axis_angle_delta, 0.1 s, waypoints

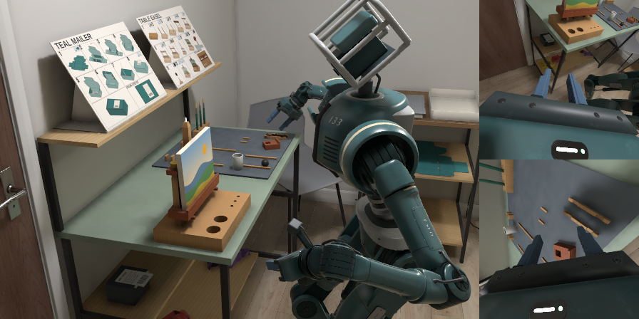R 170 -811 87, 65 -12 -75, -74 -29 -60, 68. L 312 357 167, 44 -76 -48, -87 -50 -1, 32. Base. Camera 441 1317 835, -5 -92 -39, -100 6 -3

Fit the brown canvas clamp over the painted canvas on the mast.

right position: -0.6 0.5 -0.1; rotation: -0.58 -0.26 0.77 13.7
left position: 0.0 0.0 0.0; rotation: -0.16 0.74 -0.65 0.3
base: 0.0 0.0 0.0
